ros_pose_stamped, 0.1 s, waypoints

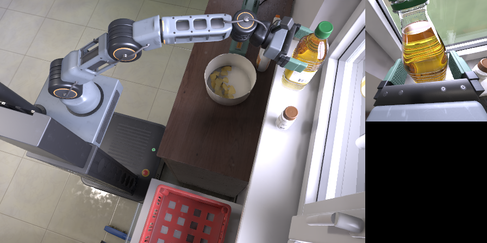R 257 -740 511, -9 -98 -16, -100 9 0, 94. Camera -267 -595 1237, 30 16 -94, 29 -95 -7
pose: {position: {x: 0.2571, y: -0.7396, z: 0.5115}, orientation: {x: 0.515, y: -0.563, z: 0.435, w: 0.478}}
gripper: {position: 0.0940}

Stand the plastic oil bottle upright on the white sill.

pose: {position: {x: 0.2631, y: -0.6672, z: 0.5244}, orientation: {x: 0.516, y: -0.563, z: 0.432, w: 0.478}}
